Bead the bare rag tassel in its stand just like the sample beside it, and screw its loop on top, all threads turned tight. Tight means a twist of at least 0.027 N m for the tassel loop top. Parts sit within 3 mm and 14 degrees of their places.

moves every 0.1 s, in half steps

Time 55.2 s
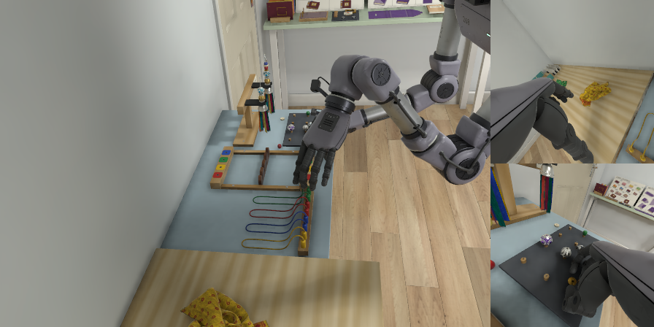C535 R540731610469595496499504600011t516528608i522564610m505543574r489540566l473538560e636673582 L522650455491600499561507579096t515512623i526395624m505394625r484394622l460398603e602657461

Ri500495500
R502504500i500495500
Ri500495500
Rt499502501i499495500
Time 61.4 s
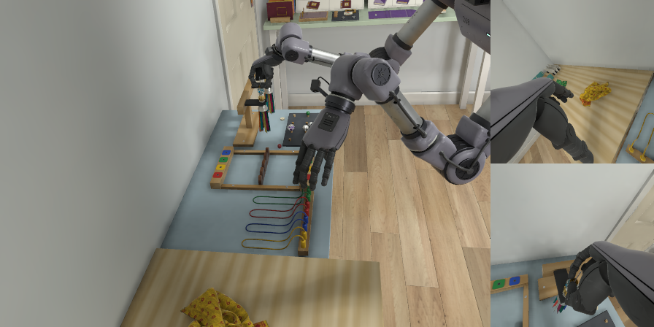C535 R492677617479595477435504576000t515535609i521554611m505545562r488543556l472540551e595659600 L522650455491600499561507579096t515512623i526395624m505394625r484394622l460398603e602657461

Rt502507497i500493495m500500501
Rt501502498i500499497m500499505r500498504l500498503
Rt501496499i501507498m500498508r500498508l501497506
Rt501494500i501510499m500500506r500500507l500499506
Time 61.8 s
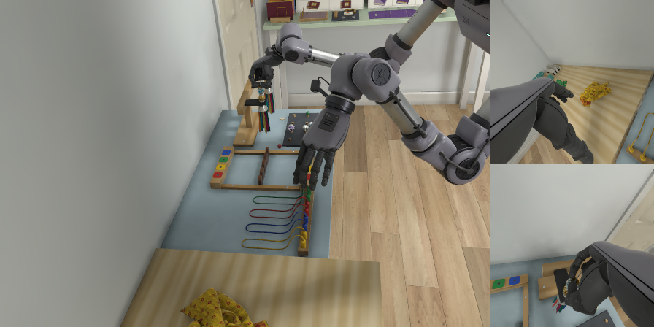C535 R492677617479595477435504576000t515535608i522556609m505543567r488541560l473538554e595659600 L522650455491600499561507579096t515512623i526395624m505394625r484394622l460398603e602657461

Rm500500506r500499506l500499505
Rm500500505
hold
hold
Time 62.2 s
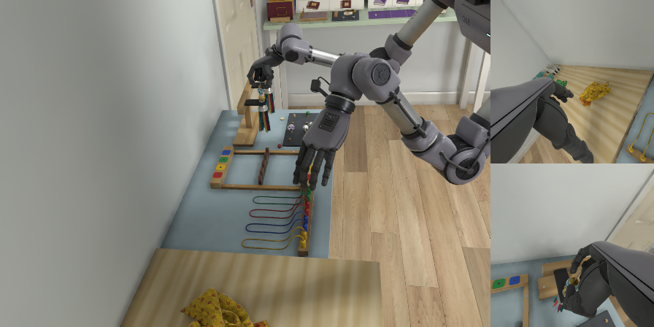C535 R492677617479595477435504576010t516529608i522564609m505543574r489540566l473537559e595659600 L522650455491600499561507579096t515512623i526395624m505394625r484394622l460398603e602657461

hold
hold
hold
hold
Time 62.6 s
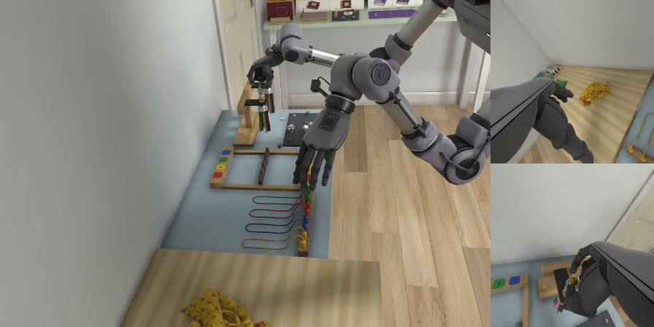C535 R492677617479595477435504576010t515529608i522564609m505543574r489540566l473537559e595659600 L522650455491600499561507579096t515512623i526395624m505394625r484394622l460398603e602657461

hold
R507496507t500498500i500501500
R519494515
R535492524i500501500
R548498526
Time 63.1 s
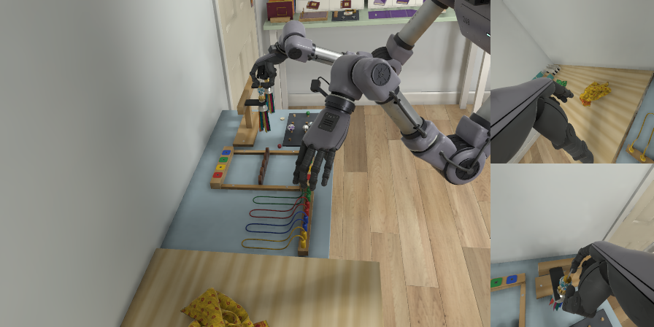C535 R495676619479595477435504576012t515527608i523565609m505543574r489540566l473537559e598660603 L522650455491600499561506579096t515512623i526395624m505394625r484394622l460398603e602657461

R556526506
R558556483498500502500
R548578464496502503500
R535586461
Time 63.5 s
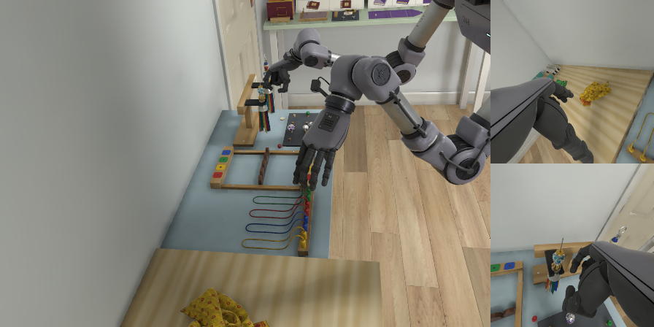C535 R506683619478595477435504576012t515527608i523566609m505543574r489540566l473537559e611666604 L522650455491600499561506579096t515512623i526395624m505394625r484394622l460398603e602657461

R521590463498504502500
R513594463498504502500
R507594464498502502500
R503594465498502502500
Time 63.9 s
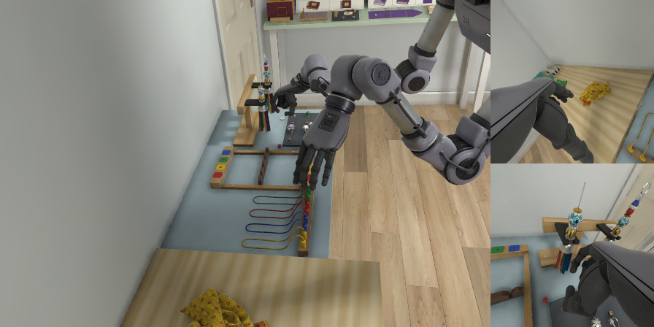C535 R511705610476594476437504578012t515527608i523566609m505543574r489540566l473537559e619670595 L522650455491600499561507579096t515512623i526395624m505394625r484394622l460398603e602657461

R504584469496502503500
R507574470496502503500
R504550481
R504532487
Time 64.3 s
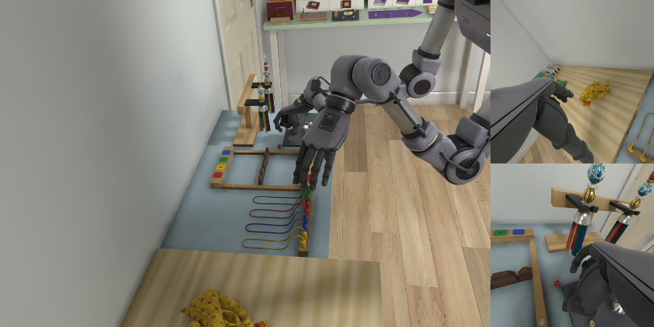C535 R512721604475593475438504578012t515527608i523566609m505543574r489540566l473537559e621671590 L522650455491600499561507579096t515512623i526395624m505394625r484394622l460398603e602657461

R501514496
R500506500500502500500
hold
hold
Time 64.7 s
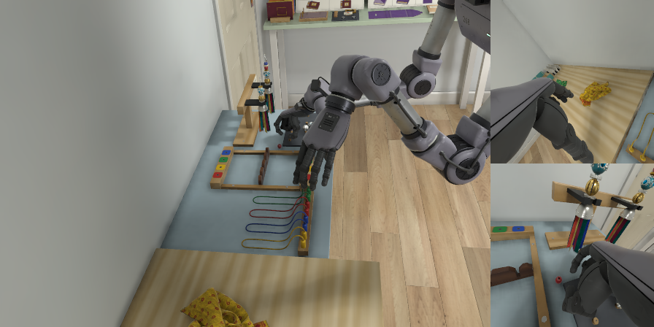C535 R512723604474593475439504579012t515527608i523566609m505543574r489540566l473537559e621671589 L522650455491600499561506579096t515512623i526395624m505394625r484394622l460398603e602657461

R500498498
hold
hold
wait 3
R494506499
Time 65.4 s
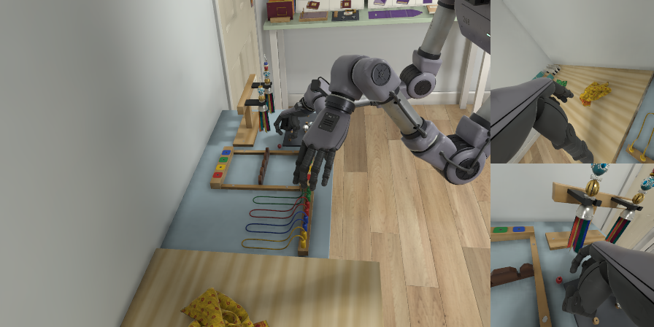C535 R511722603474593475439504579012t515527608i523566609m505543574r489540566l473537559e621671589 L522650455491600499561507579096t515512623i526395624m505394625r484394622l460398603e602657461

R485514497
R474526493
R470534492
R474532493
